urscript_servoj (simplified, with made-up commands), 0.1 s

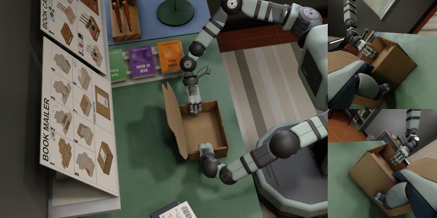R joints 105 31 39 80 -1 -38 -99, 540 -112 29, 0 17 -98, 9 98 17, 4, tips 12 32 102, 19 48 104, 4 49 104, -10 50 102. L joints 103 18 14 61 -44 -48 -74, 557 115 33, -1 -19 -98, 7 98 -19, 4, tips 13 -33 102, 16 -49 104, 3 -50 103, -11 -50 101. Torso joints 635. Base. Camera 802 930 1653, -6 -55 -83, -97 21 -7
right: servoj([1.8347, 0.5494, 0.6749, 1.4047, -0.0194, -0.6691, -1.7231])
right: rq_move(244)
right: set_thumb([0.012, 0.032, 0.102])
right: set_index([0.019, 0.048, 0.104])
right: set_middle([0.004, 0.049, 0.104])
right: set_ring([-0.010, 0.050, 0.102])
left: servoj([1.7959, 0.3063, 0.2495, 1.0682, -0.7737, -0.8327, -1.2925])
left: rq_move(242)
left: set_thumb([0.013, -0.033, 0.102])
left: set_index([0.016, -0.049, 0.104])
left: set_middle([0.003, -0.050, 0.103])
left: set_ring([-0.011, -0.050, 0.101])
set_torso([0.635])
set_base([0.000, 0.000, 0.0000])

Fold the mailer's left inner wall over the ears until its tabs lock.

right: servoj([1.8210, 0.5199, 0.6688, 1.3557, -0.0388, -0.7364, -1.7563])
right: rq_move(255)
right: set_thumb([0.012, 0.058, 0.088])
right: set_index([0.016, 0.030, 0.095])
right: set_middle([0.004, 0.045, 0.102])
right: set_ring([-0.010, 0.047, 0.101])
left: servoj([1.8752, 0.3035, 0.1783, 1.2326, -0.7607, -0.7021, -1.3084])
left: rq_move(255)
left: set_thumb([0.017, -0.060, 0.087])
left: set_index([0.017, -0.034, 0.097])
left: set_middle([0.004, -0.045, 0.101])
left: set_ring([-0.010, -0.049, 0.100])
set_base([0.000, 0.000, -0.0005])
